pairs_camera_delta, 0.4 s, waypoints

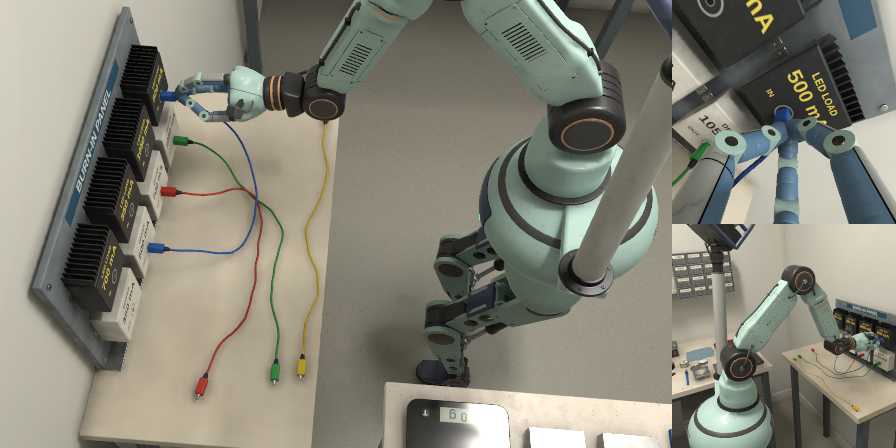R -267 -226 1204, -99 0 14, 0 -100 1, 0, tips 0 -3 145, 6 4 146, -3 6 146. Base. Camera 1147, 4 -50 -86

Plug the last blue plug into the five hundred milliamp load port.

position x=+2 y=+0 z=-1 rotation rx=+0.1 ry=-0.6 rz=+0.1 grip=+27 thumb thumb_x=+0 thumb_y=+18 thumb_z=-10 index index_x=-24 index_y=-14 index_z=-17 middle middle_x=+22 middle_y=-17 middle_z=-18 | base forward=+1 left=+0 turn_left=+0.0
